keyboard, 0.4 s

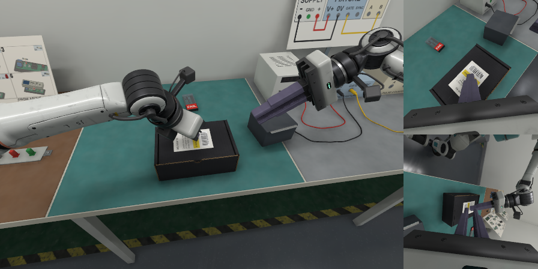R 142 307 362, -81 57 -12, -57 -82 -8, 14. L -22 399 383, 28 85 45, 85 0 -53, 0. Base. Head -8 46. Camera 507, 0 72 70, 100 0 0

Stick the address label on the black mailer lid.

L> d32 f6 w4
